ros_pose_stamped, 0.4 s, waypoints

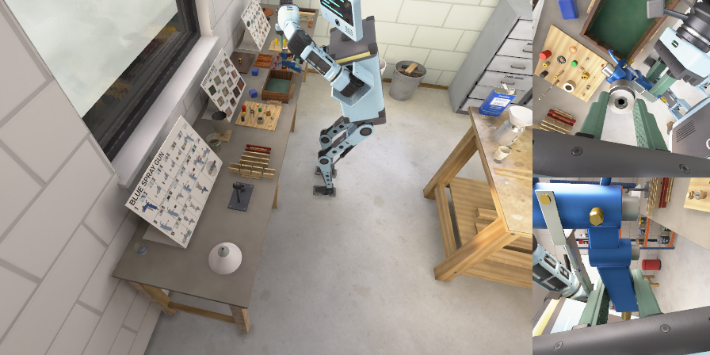R 359 -53 1046, -7 99 -8, 25 -5 -97, 28. L 438 -73 1174, -6 17 -98, -94 -34 0, 32. Base. Camera 255 1608 2079, 10 -60 -79, -98 -18 1
right_pose: {position: {x: 0.3594, y: -0.0531, z: 1.0461}, orientation: {x: -0.724, y: -0.118, z: -0.061, w: 0.677}}
right_gripper: {position: 0.0284}
left_pose: {position: {x: 0.4384, y: -0.0731, z: 1.1738}, orientation: {x: -0.816, y: 0.571, z: 0.075, w: 0.055}}
left_gripper: {position: 0.0319}
base: {forward: 0.0000, left: 0.0000, turn_left: 0.000}

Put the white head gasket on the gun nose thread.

right_pose: {position: {x: 0.3594, y: -0.0527, z: 1.0464}, orientation: {x: -0.724, y: -0.119, z: -0.062, w: 0.677}}
right_gripper: {position: 0.0002}
left_pose: {position: {x: 0.4377, y: -0.0701, z: 1.1726}, orientation: {x: -0.819, y: 0.574, z: 0.004, w: 0.002}}
left_gripper: {position: 0.0266}
base: {forward: 0.0000, left: 0.0001, turn_left: 0.000}
